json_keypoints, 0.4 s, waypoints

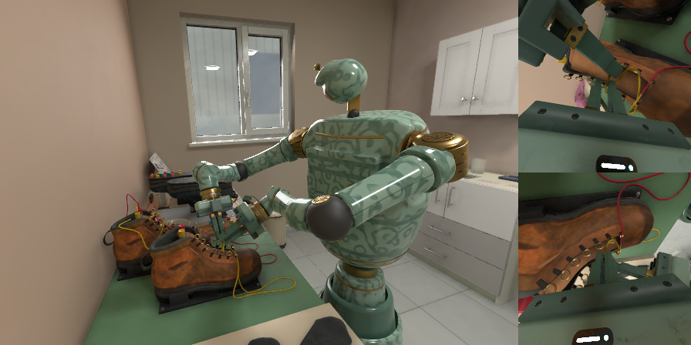R 487 -162 914, 0 42 -91, -100 4 2, 4. L 486 -128 917, 85 -17 -50, -51 -1 -86, 12. Base. Camera 710 511 1280, -47 -85 -22, -87 49 -3
{"right": {"points": [487.2, -212.9, 1023.3, 498.6, -162.8, 914.1, 474.8, -161.8, 914.7]}, "left": {"points": [383.5, -108.5, 977.3, 477.5, -128.5, 903.5, 493.9, -128.1, 931.5]}, "base": [0.0, 0.0, 0.000]}

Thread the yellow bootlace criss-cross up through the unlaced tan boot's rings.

{"right": {"points": [486.9, -213.2, 1023.1, 503.5, -163.2, 914.0, 469.7, -161.7, 914.8]}, "left": {"points": [383.5, -109.0, 978.3, 480.4, -128.8, 909.6, 490.6, -128.6, 926.9]}}
